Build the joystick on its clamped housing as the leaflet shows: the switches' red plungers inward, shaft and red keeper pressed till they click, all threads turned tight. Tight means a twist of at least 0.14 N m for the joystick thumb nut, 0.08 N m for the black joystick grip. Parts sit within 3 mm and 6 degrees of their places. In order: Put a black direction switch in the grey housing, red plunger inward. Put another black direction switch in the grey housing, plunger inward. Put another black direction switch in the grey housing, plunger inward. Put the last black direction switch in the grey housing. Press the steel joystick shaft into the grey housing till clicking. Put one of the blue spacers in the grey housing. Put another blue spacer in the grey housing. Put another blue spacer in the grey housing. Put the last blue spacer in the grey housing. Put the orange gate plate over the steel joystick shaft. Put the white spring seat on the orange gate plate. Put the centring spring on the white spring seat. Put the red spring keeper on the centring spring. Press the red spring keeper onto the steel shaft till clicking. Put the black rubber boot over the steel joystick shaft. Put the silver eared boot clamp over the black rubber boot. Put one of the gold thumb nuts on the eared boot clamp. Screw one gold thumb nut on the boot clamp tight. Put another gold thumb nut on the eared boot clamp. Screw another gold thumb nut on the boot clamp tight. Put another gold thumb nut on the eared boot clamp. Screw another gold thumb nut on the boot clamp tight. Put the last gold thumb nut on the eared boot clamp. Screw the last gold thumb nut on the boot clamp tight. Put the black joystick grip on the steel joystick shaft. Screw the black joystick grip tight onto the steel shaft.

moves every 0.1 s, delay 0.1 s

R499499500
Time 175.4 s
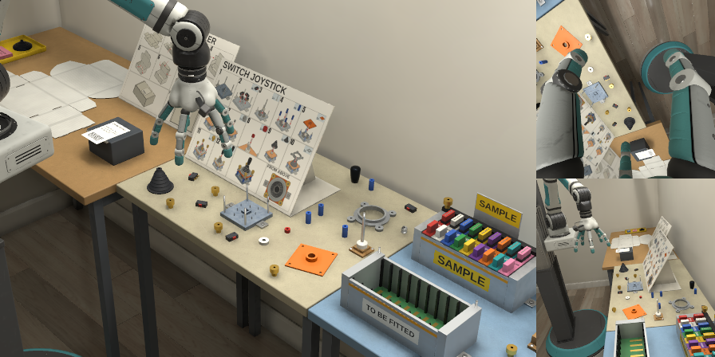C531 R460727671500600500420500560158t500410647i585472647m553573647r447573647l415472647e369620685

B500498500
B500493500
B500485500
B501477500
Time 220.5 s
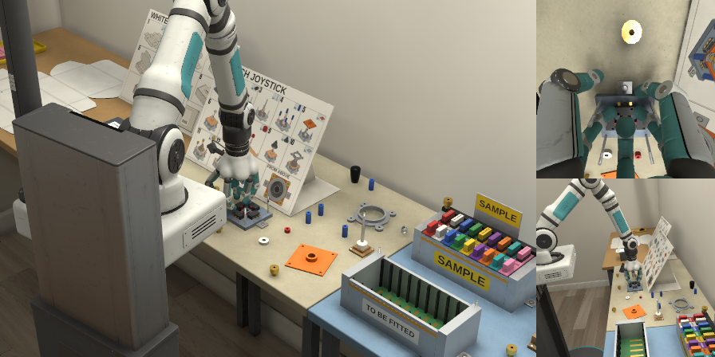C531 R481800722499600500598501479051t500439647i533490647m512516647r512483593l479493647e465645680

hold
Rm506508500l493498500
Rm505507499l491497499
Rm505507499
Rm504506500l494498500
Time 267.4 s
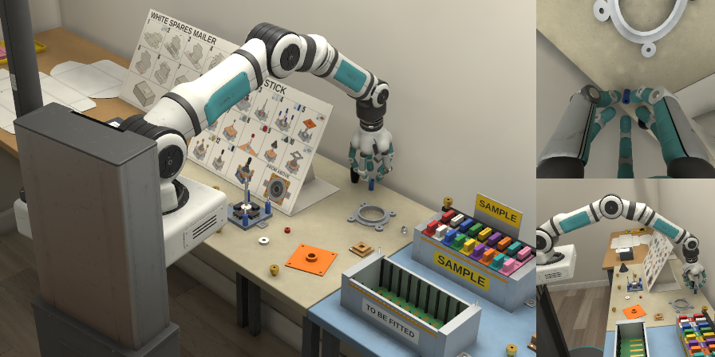C531 R569793747508599512436496577032t500476647i523492647m514519647r486519647l477492646e502677677

hold
R500499499
hold
hold
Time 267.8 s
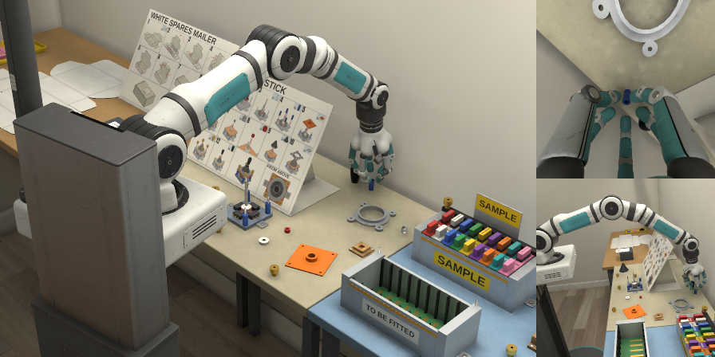C531 R569794747509599512436496577032t500476647i523492647m514519647r486519647l477492646e502678677

R499505499t500504500i497501500m498497500r502497500l503501500
R499510499t500502499i498501499m499499499r501498499l502501499
R500512500t500505498i493502497m496495497r504494497l506502497
R501510501t500502500i498501500m498498500r501498500l502501500
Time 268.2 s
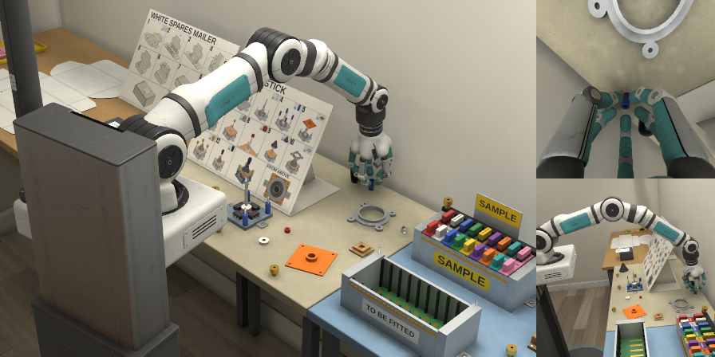C531 R569798747509599512436496577026t500479646i520493646m513517646r488516646l480493645e502681678

R500506500t500501500i499501500m499499500r501499500l501500500
Rt500504499i495502498m497496498r503496498l505501498
Rt500500501i500500501m500500501r500500501l500500501
Rt500501499i498500499m499499499r501498499l501501499
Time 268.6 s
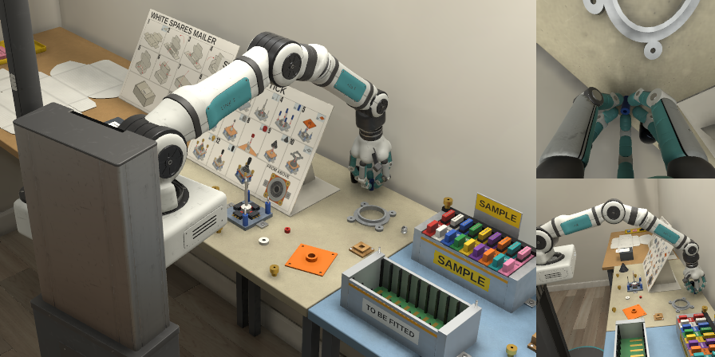C531 R569799747509599512436496577020t500482646i517495645m511514645r490514646l483494645e503683678

R500499499t500504498i495502498m496495498r504495497l505502498
Rt500499500i502499501m501501501r499502501l499500501
Rt500501502i500500502m500500502r500500502l500500502
Rt500501502i500500502m500500502r500500502l500500502
Rt500503501i497501501m498498501r502498501l503501501
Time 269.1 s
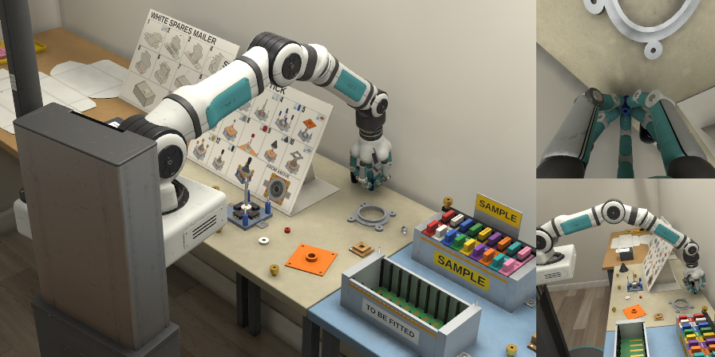C531 R569799747509599512436496577018t500482646i517495646m510514646r490514646l483495646e503683678

Rt500505500i496501500m497496500r503496500l504501500
Rt500505500i495501500m497496500r503496500l504501500
Rt500505500i495502500m497496500r503496500l505501500
Rt500500499i499500500m500499500r500500499l503501500
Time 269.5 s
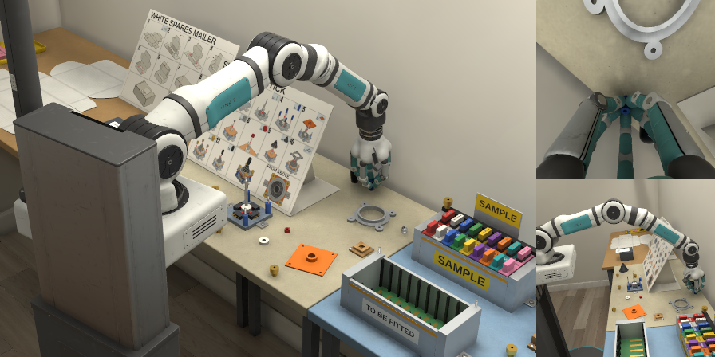C531 R569799747509599512436496577011t500487647i513496647m508511647r492511647l486496647e503683678

Rt500504497i494502496m496495496r504495496l505502497
Rt500508495i489503493m493490493r507490493l510503493
Rt500511494i486504491m491488491r509487491l513504491
R500495498
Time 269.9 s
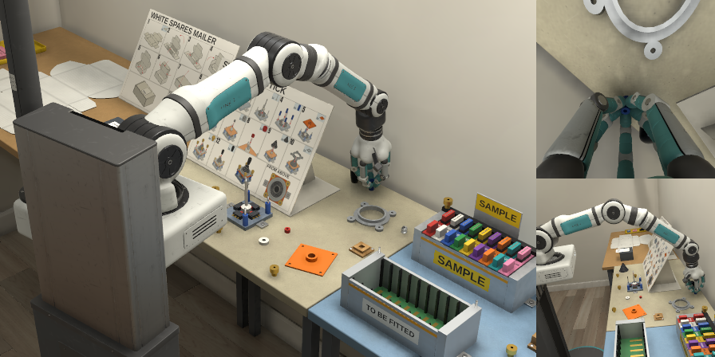C531 R569799747509599512436496577009t500487646i512496647m507510647r493510646l488496646e503683678

R501488495500499500500
R501478487500498500500r508489492
R499468476500496500500
R494461469500494500500
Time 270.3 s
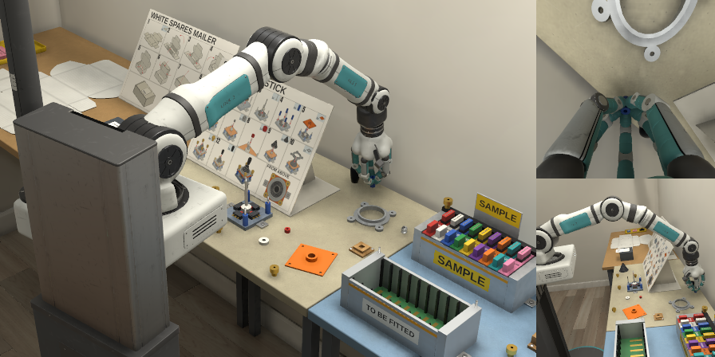C531 R570795745509599512435496576008t500488646i512496646m507510646r493509646l488496646e502678677

R486460465499492500500
R475464466499490500500
R465470468499489501500
R458477471500489501500
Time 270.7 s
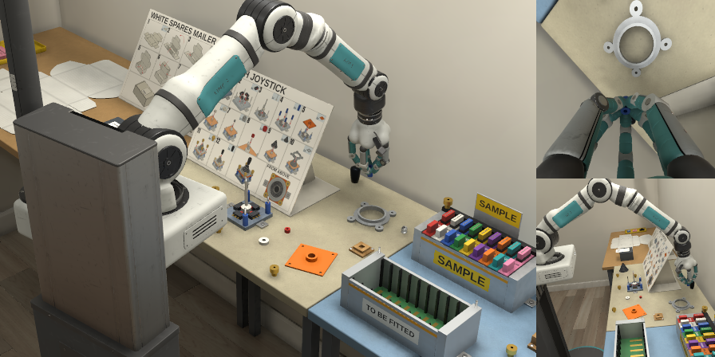C531 R561777729508599513425497566008t500488646i512496646m507510646r493509646l488496646e495651665

R453483475500489501500
R449487478499488501500
R447491480499488500500
R446493482500490500500
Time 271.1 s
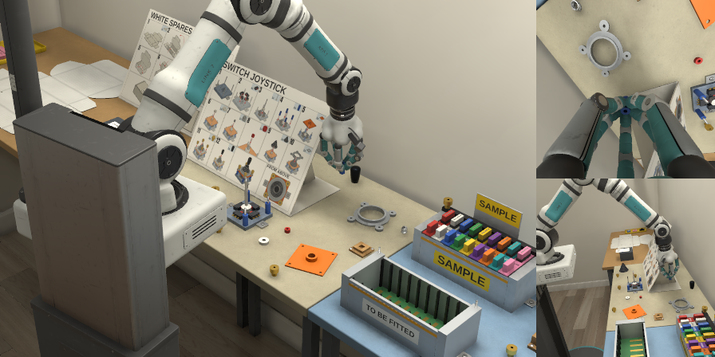C531 R540770719505599514415497552008t500488646i512496646m507510646r493509646l488496646e482636658

R446493484500490501500
R446492486500491501500
R446492488500492501500
R445491491500494501500
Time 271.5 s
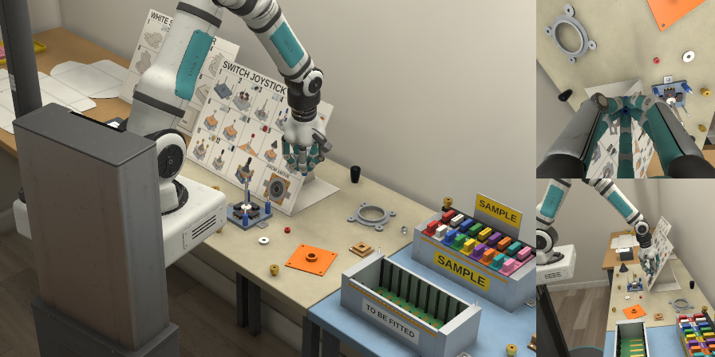C531 R516767712503599515408497539008t500488646i512496646m507510646r493509646l488496646e470627652

R445490495500497500500
R446493500
R448498505500500501500
R455508506
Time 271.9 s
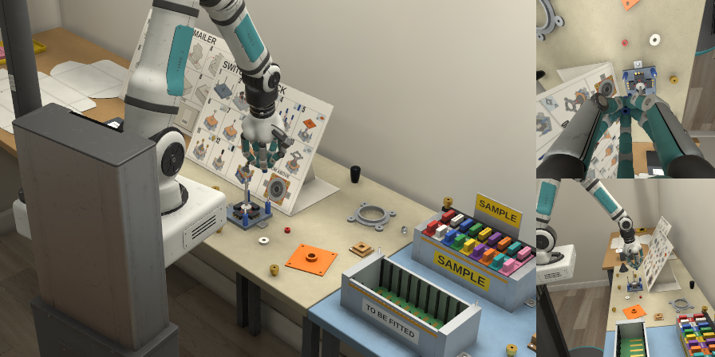C531 R495764711503599515406498535008t500488646i512496646m507510646r493509646l488496646e460622648

R463520506
R471528504500498501500
R478532503
R484529502501498500500
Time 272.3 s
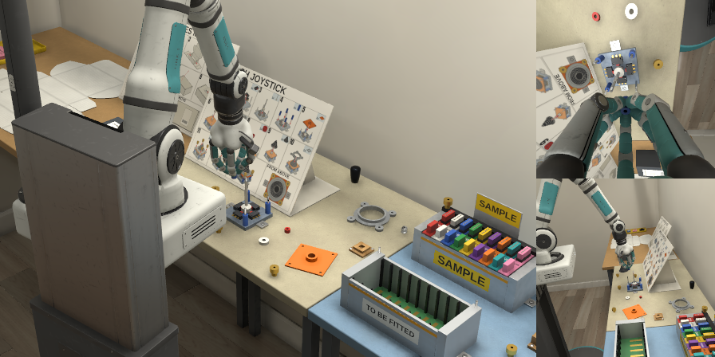C531 R476774715502599514406497534008t500488646i512496646m507510646r493509646l488496646e456626657

R490522501501498500500
R495512500
R499504499
R500500499
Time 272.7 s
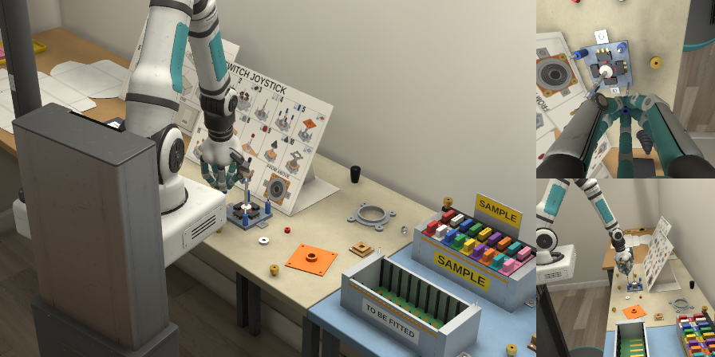C531 R472782716502599515405497532008t500488646i512496646m507510646r493509646l488496646e457629663

hold
Ri486503492r508490493l511504493
R500500499498500501500
R501501500494500502500
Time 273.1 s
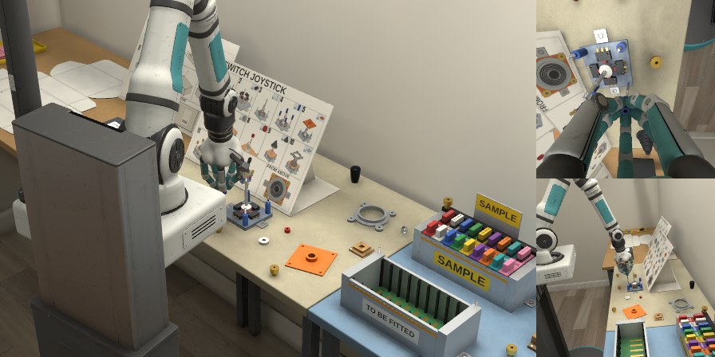C531 R472782715501599515405497532008t500488646i512496646m507510646r493510646l488496646e457629663

R502501501494500502500
R501500500497500501500
R500501498
R500502499
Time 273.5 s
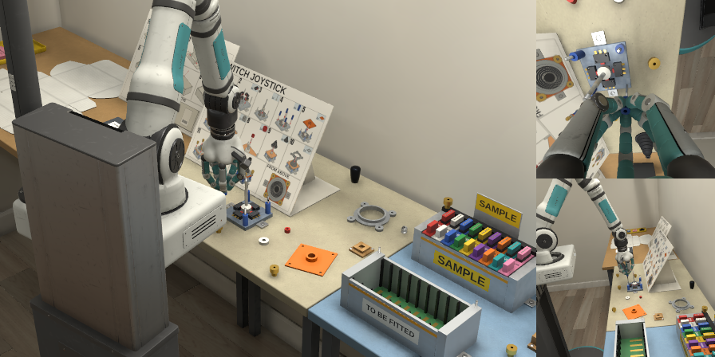C531 R473783716499600508406497533008t500488646i512496646m507510646r493510646l488496646e458631665

R500503499
R500503499
R500502499
hold
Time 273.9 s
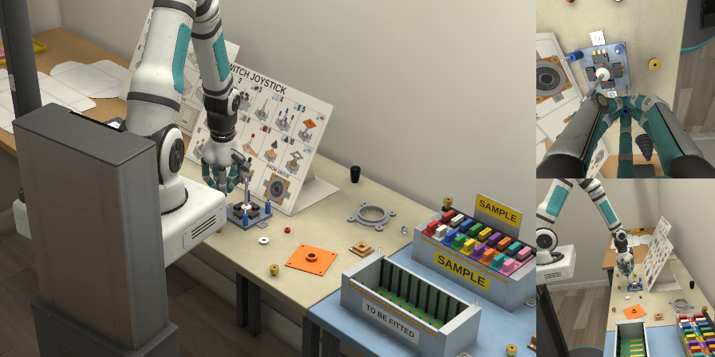C531 R472785716499600508405497532008t500488646i512496646m507510646r493510646l488496646e458632667

hold
hold
R501510498
R501520498
R500524499
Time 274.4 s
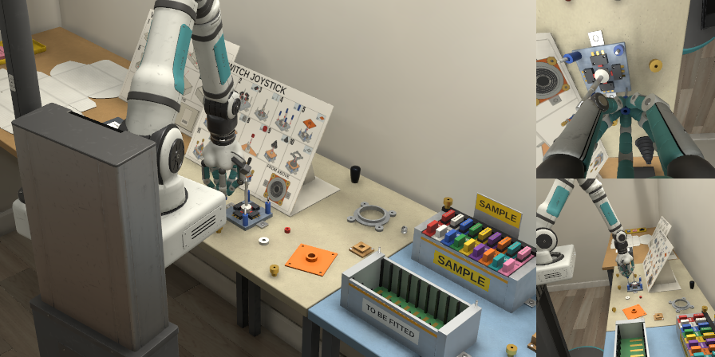C531 R473789716499600508405497533008t500488646i512496646m507510646r493510646l488496646e459634670

R500522499
R500514499
R500506499
hold
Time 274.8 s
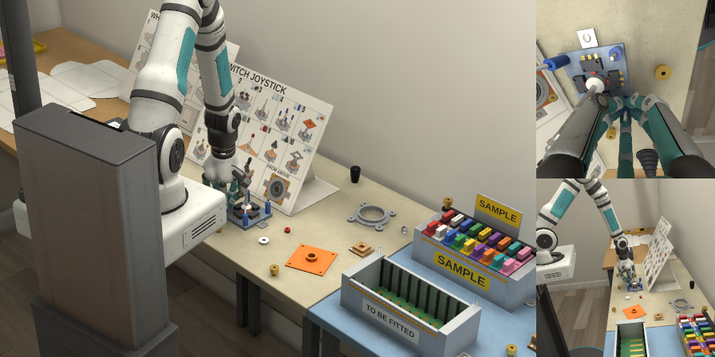C531 R473796716499600508406497533008t500488646i512496646m507510646r493510646l488496646e461639675

Ri486504491m491488491
hold
hold
Rt500505498i493502496m495494496r504495497l506502497
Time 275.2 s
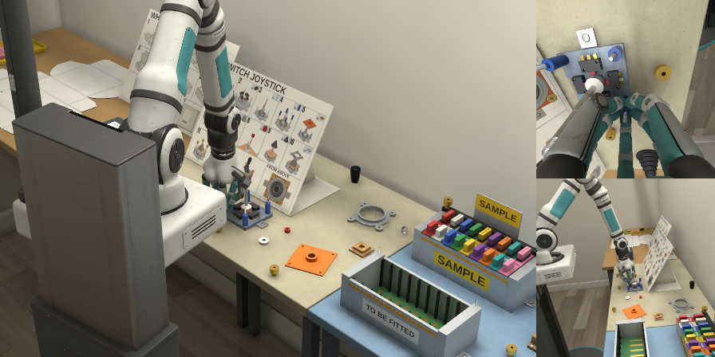C531 R473796716499600508405497533008t500488646i511496646m507510646r493510646l488496646e461639675

Rt500501500i500500501m500500501r501500500l501500500
Rt500499500i501500500m500501500r500501500l499500500
Rm500501499
Rt500499499i500500499m500500499r499500499l499500499
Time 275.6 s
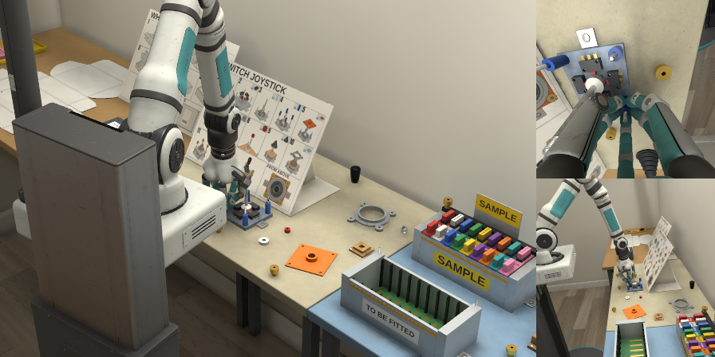C531 R473796716499600508405497533011t500486647i513496647m508511647r492511647l486496646e461639675

Rt500499499i501499499m501501499r499501499
Rt500495500i505498500m503504500r497504500l495498500
Ri505498500r497505500
Ri504499500r497503500
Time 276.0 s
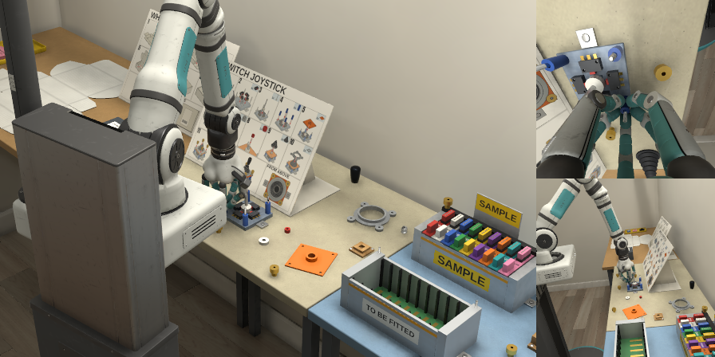C531 R473796716499600508405497533019t500482647i517494646m510514646r490514646l483495646e461639675

Rl499500500
hold
Rl500500501
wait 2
R500493499t500496500i503499501m502503500r498503501l497499500
R500485498t500493500i507498501m504506500r496506501l494498500
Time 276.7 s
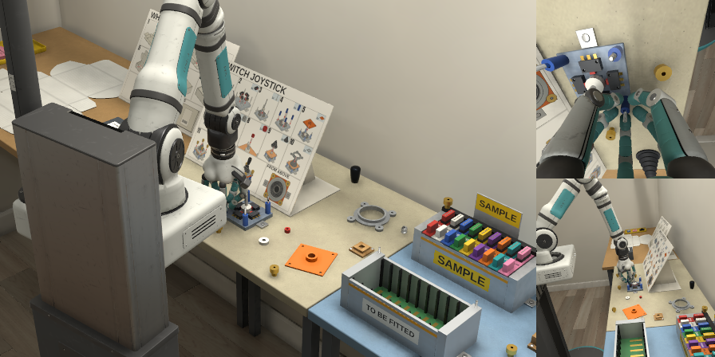C531 R473796716499600508405497533022t500481647i518494646m511515647r489515646l481494647e461638674

R501477497t500490500i509497500m506508500r494509500l491497500
R502471495i508497500m505507500l492497500
R505464487
R511460479499500500500
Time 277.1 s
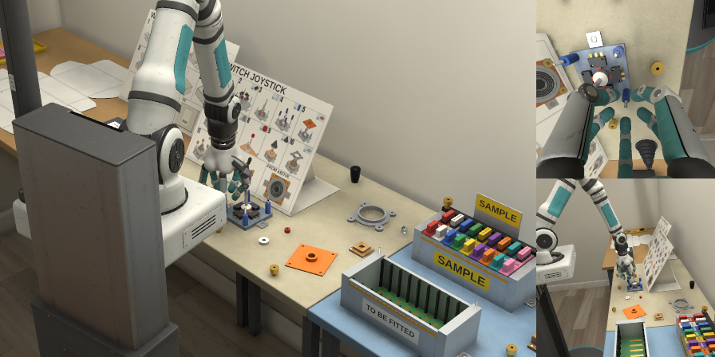C531 R473785715499600508405497532041t500471647i527491647m517523647r483523646l473491647e458630664

R521465470i501500500
R530475464498501500500
R537492462497501500500
R542508464
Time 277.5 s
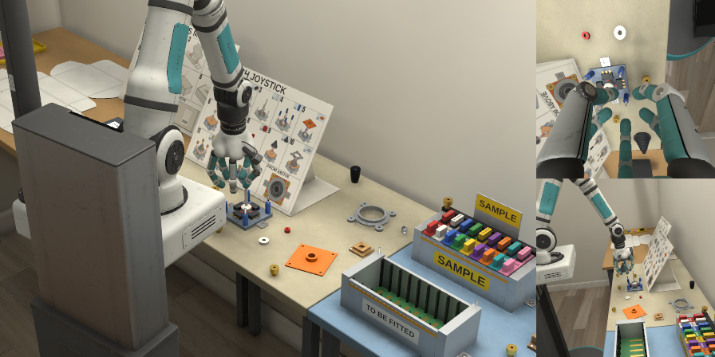C531 R483772701499600507406497533044t500470647i528491647m518524647r482524646l472491647e460623649

R543519467498501500500
R543524468498501499500
R544524468498500499500
R544522468498500499500
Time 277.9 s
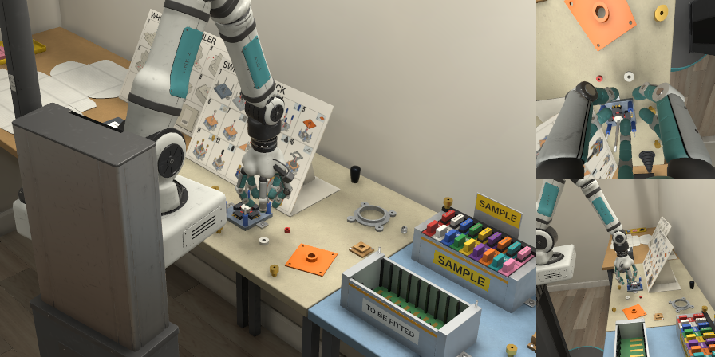C531 R502781687499600504406498534044t500470647i528491647m518524647r482524646l471491647e474628650

R544518467498501499500
R543515467498501499500
R536519471498500499500
R527524478498500499500
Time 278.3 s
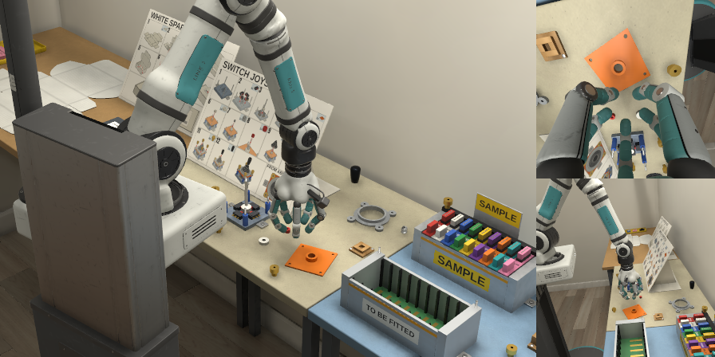C531 R520788673499600502406499535044t500470647i528491647m518524647r482524646l471491647e488634648

R515522488
R505517496
R500509499
hold
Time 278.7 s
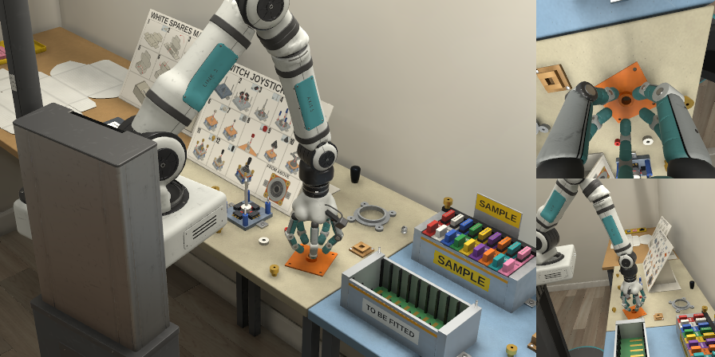C531 R526797668500600500406500535044t500470647i528491647m518524647r482524646l471491647e494640649

hold
R500499499
R500500499t500502500i498501500m499499500r501499500l502501500
R499504500500501500500t500501500i499500500r501500500
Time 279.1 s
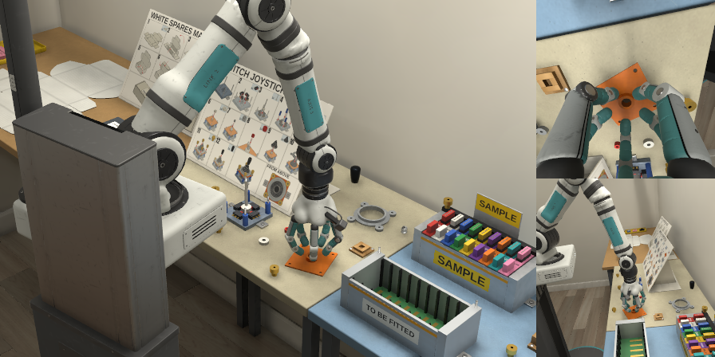C531 R526797668500600500406500535043t500471647i528491647m518524647r482524646l472491647e494640649

R497509501t500504498i494502498m497495498r503496498l506502498
R498512500t500502500i498500500m499499500r500499500l502501500
R499511499t500501500i499500500l501500500
R499506499t500503499i496501498m498497498r502497499l504501498
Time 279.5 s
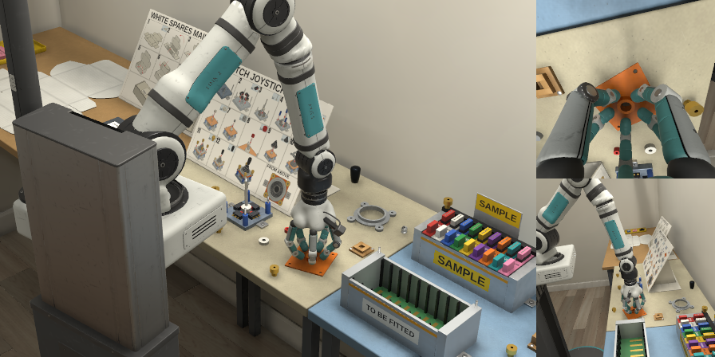C531 R525802668500600500407500536038t500473646i525492646m516522646r484522646l475492646e496642651

Rt500500501i500500501m500500501r500500501l499500500
Rt500501500i499500500m500499500r501500500l501500500
Rt500503499i495502498m497496498r503497498l505502498
Rt500507497i489504495m493491495r507491495l511504495
Rt500508497i489504495m493491495l511504495
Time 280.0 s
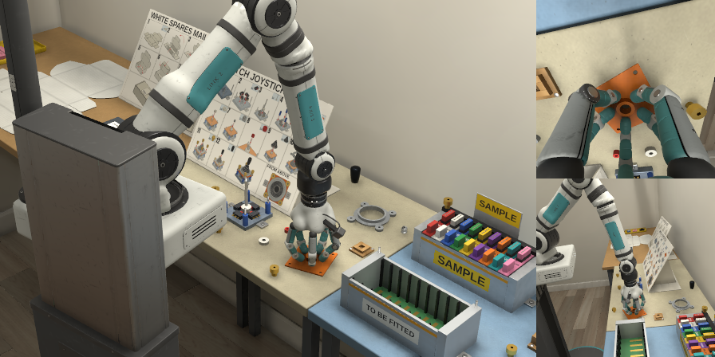C531 R525802668500600500407500536032t500476645i521493645m514519645r486520645l479493645e497643651

Ri493502497
hold
R500498500
R500492500
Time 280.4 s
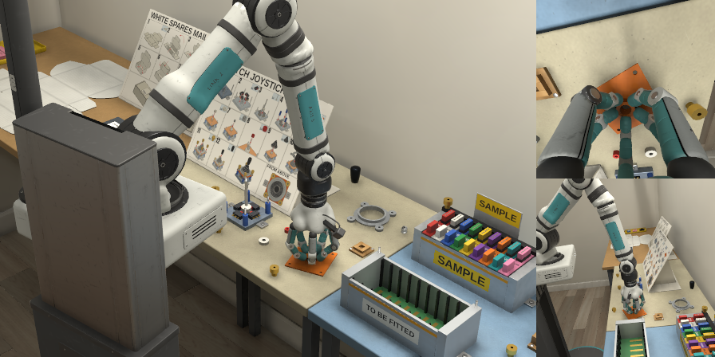C531 R525803668500600500407500536024t500480644i518494644m512516643r489516643l482494644e497643651

R498484502500501499500
R492474509500503500500
R484467517500505500500
R477466524500507500500
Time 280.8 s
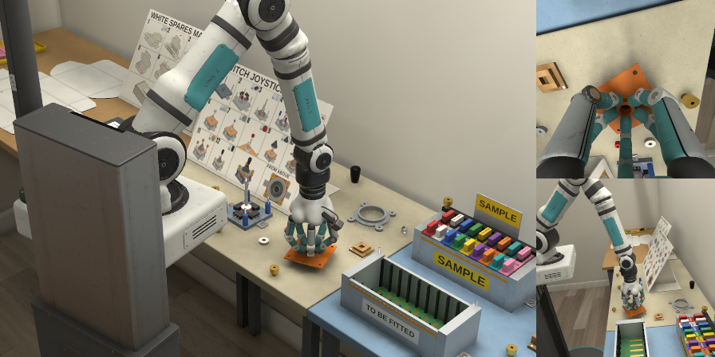C531 R523794672500600500408500539024t500480644i518494644m512516643r489516643l482494644e489636650

R470469529500509500500
R467473532500510501500
R466476533500510501500
R467477534501510501500
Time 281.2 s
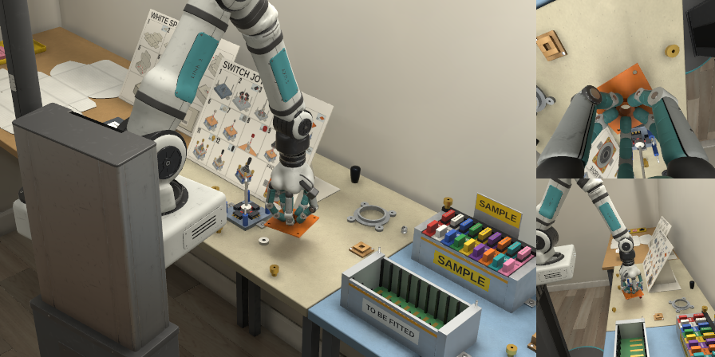C531 R510781685500600499414501551024t500480644i518494644m512516643r489516643l482494644e474628651

R467478534501510501500r502497499
R468479536501509500500i495502497
R469480538501507500500
R472483539500505501500r502496498l507502497
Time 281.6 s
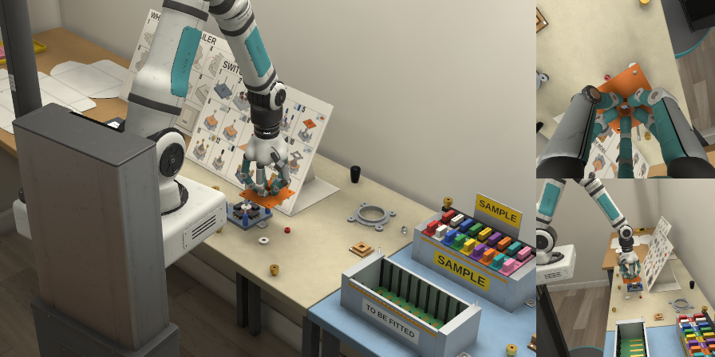C531 R496772701501600500422501563024t500480644i518494643m511516643r489516643l482494644e463625653

R477490538500504501500m497494498
R484507526501503501500i495502498
R491523511
R497531502
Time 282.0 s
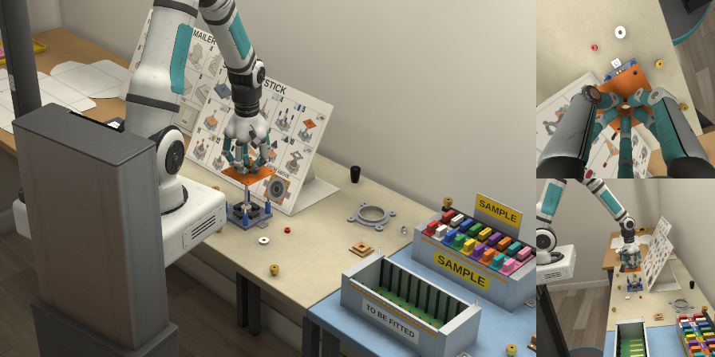C531 R487772715500600500425501567024t500480644i518494644m512516644r488516643l482494644e461629661

R500530499
R500524498
R500517498
R500508499
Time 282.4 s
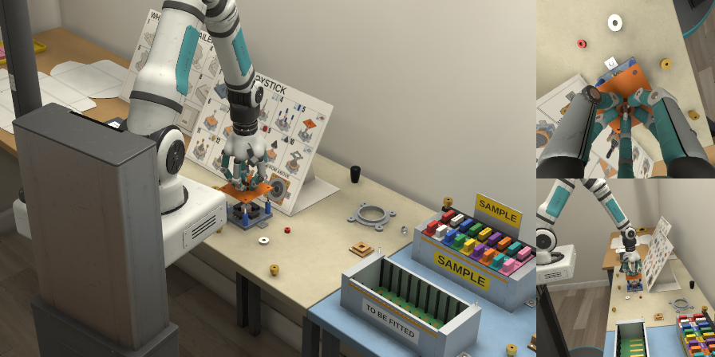C531 R486784715500600500426500567024t500480644i518494644m512516644r488516643l482494644e465634668

hold
hold
R500500498500501501500m496494496
R501502498
